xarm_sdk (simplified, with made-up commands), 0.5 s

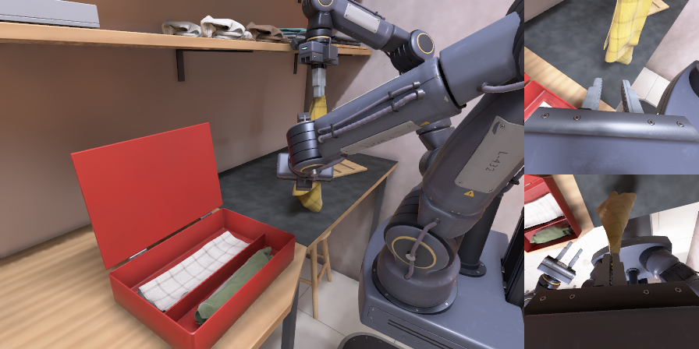R 384 -30 378, -17 15 -97, -25 -96 -10, 2. L 332 142 198, 37 -72 -59, -88 -47 1, 30. Base. Camera 56 736 471, 51 -77 -38, -83 -56 2
right.set_servo_cartesian([383.8, -29.7, 377.8, -174.1, 11.7, -13.3])
right.set_gripper_position(14)
left.set_servo_cartesian([332.5, 142.0, 198.3, 178.9, -53.6, -61.4])
left.set_gripper_position(233)
base.move(0.0, 0.0, 0.0)

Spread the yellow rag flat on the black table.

right.set_servo_cartesian([378.7, -31.9, 375.8, -176.8, 21.9, -31.5])
right.set_gripper_position(0)
left.set_servo_cartesian([342.2, 139.6, 187.3, 178.6, -56.2, -65.2])
base.move(0.0, 0.1, 0.0)
